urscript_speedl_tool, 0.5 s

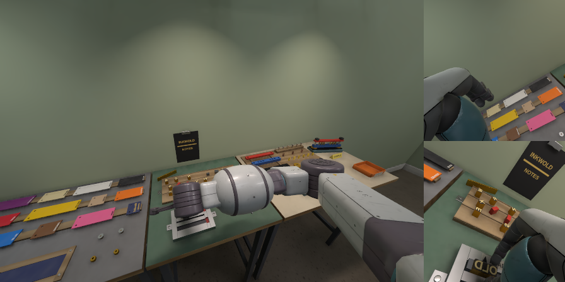R -110 556 388, -2 100 2, -14 -3 99, 11, tips 21 36 153, 23 79 155, 9 55 86. L -508 119 182, 0 100 0, 35 0 -94, 119, tips 22 14 152, 30 -130 154, 6 -130 154. Camera 597, 0 48 88, 100 0 0

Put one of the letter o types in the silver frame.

speedl(in_tool([0.002, 0.002, -0.027, 0.00, 0.00, 0.00]), a=5) # right
rq_move(227) # right
set_thumb([0.002, 0.005, 0.000]) # right
set_index([0.000, 0.000, 0.000]) # right
set_middle([0.000, 0.000, 0.007]) # right
speedl(in_tool([0.000, 0.000, 0.000, 0.00, 0.00, 0.00]), a=5) # left
rq_move(0) # left
set_thumb([0.000, 0.000, 0.000]) # left
set_index([0.000, 0.000, 0.000]) # left
set_middle([0.000, 0.000, 0.000]) # left
